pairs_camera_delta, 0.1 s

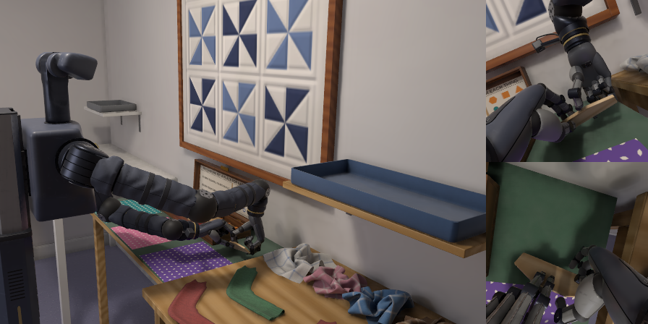R -13 299 1624, -71 70 8, 69 68 25, 36, tips 15 12 112, 15 82 113, 6 44 74, -10 40 65, -22 39 57. L -37 288 1652, 69 68 25, -62 73 -30, 1, tips 15 -39 124, 24 -54 125, 6 -54 126, -10 -42 56, -22 -42 51. Base. Camera 705, 1 -97 -23

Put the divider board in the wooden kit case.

R: position x=+10 y=-12 z=-2 grip=+1 thumb thumb_x=+0 thumb_y=+0 thumb_z=+0 index index_x=+0 index_y=+0 index_z=+0 middle middle_x=+0 middle_y=+1 middle_z=+0 ring ring_x=+0 ring_y=+0 ring_z=+1 little little_x=+0 little_y=+0 little_z=+1 | L: grip=-1 thumb thumb_x=+2 thumb_y=-19 thumb_z=-7 index index_x=-2 index_y=+8 index_z=-3 middle middle_x=-1 middle_y=+10 middle_z=-5 ring ring_x=+0 ring_y=+0 ring_z=+0 little little_x=+1 little_y=+1 little_z=+1 | base forward=+0 left=+0 turn_left=+0.0
